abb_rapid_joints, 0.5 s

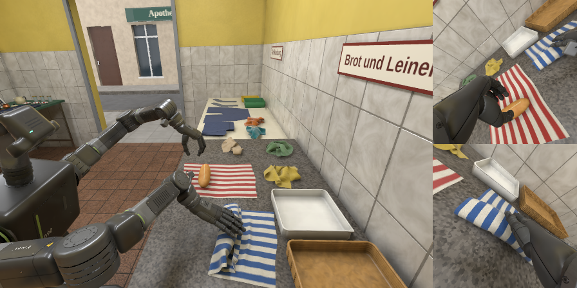R joints 112 9 -100 80 -118 79 -93, 627 12 24, 6 -1 -100, 98 -21 6, 29, tips 55 104 74, 27 143 97, 4 153 102, -18 145 97, -40 123 86. L joints -44 120 79 98 90 -76 35, 549 301 183, 0 0 -100, -100 9 0, 32, tips 15 -23 124, 21 -70 125, 4 -70 125, -13 -71 122, -28 -73 110. Torso joints 171. Base. Camera 635 -550 604, 2 91 -41, 100 -3 -3
T_ROB_R: MoveAbsJ [112.0,8.9,-100.4,79.7,-117.7,79.5,-92.7], vmax, fine, tool0;
T_ROB_R: g_MoveTo 29.3;
T_ROB_R: Set_thumb [55.5,104.1,74.2];
T_ROB_R: Set_index [26.6,143.3,96.5];
T_ROB_R: Set_middle [4.4,153.5,101.9];
T_ROB_R: Set_ring [-17.6,145.1,97.4];
T_ROB_R: Set_little [-40.0,122.7,85.6];
T_ROB_L: MoveAbsJ [-44.0,120.5,79.3,98.5,89.9,-76.5,34.8], vmax, fine, tool0;
T_ROB_L: g_MoveTo 31.7;
T_ROB_L: Set_thumb [15.1,-23.5,124.3];
T_ROB_L: Set_index [21.0,-70.2,125.4];
T_ROB_L: Set_middle [4.1,-70.1,125.5];
T_ROB_L: Set_ring [-12.7,-70.7,121.8];
T_ROB_L: Set_little [-28.0,-73.1,109.5];
Set_torso [170.5];
Set_base [0.0,0.0,0.0];

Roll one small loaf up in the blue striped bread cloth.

T_ROB_R: MoveAbsJ [111.2,8.8,-100.9,79.8,-118.6,78.9,-92.0], vmax, fine, tool0;
T_ROB_R: g_MoveTo 29.2;
T_ROB_R: Set_thumb [55.5,104.5,74.4];
T_ROB_R: Set_index [26.6,143.0,97.1];
T_ROB_R: Set_middle [4.3,153.6,101.9];
T_ROB_R: Set_ring [-17.6,144.4,97.3];
T_ROB_R: Set_little [-39.9,122.8,85.5];
T_ROB_L: Set_thumb [15.2,-23.3,124.3];
T_ROB_L: Set_index [21.0,-70.3,125.4];
T_ROB_L: Set_middle [4.1,-70.2,125.5];
T_ROB_L: Set_little [-28.0,-73.3,109.5];
